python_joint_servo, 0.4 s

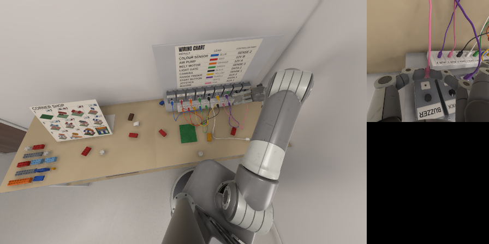R joints -14 58 -24 77 -100 -67 25, 756 120 172, 13 47 -87, -73 64 23, 7, tips 0 -18 157, 30 123 158, 0 13 160, -30 124 157. Torso joints 853. Base. Head 33 62. Camera -6 192 923, 39 26 -88, 54 -84 0
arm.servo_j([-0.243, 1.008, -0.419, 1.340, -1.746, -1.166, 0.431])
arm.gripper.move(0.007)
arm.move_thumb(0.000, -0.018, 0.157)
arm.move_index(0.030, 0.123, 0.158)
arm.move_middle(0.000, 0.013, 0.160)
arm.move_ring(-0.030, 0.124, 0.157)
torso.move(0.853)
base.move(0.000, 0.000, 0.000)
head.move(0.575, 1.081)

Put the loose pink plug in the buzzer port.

arm.servo_j([-0.248, 1.012, -0.421, 1.292, -1.759, -1.190, 0.488])
arm.gripper.move(0.000)
arm.move_thumb(0.000, -0.010, 0.153)
arm.move_index(0.030, 0.126, 0.155)
arm.move_middle(0.000, 0.001, 0.154)
arm.move_ring(-0.030, 0.123, 0.158)
base.move(0.000, 0.000, 0.001)
